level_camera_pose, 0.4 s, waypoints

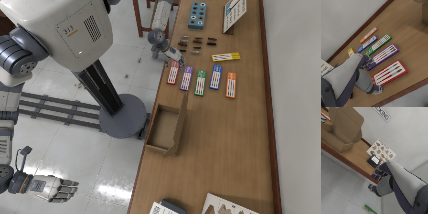R -373 703 -5, 34 94 -6, 92 -34 -17, 21, tips 15 29 124, 21 64 126, 4 64 126, -13 65 122, -27 67 109. L 59 811 656, 1 100 0, -97 1 22, 70, tips 15 -4 124, 21 -89 125, 4 -89 125, -13 -90 122, -28 -92 108. Base. Camera 1676, -3 90 42, 100 3 0
R407676249534594494592466483021t500500500i500500500m500500500r500500500l500500500 L515703414501600500403501522070t500500500i500500500m500500500r500500500l500500500 B500500500

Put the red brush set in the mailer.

R407676249534594494592466482021r501499500 L514715414501600500402501522071l500501500
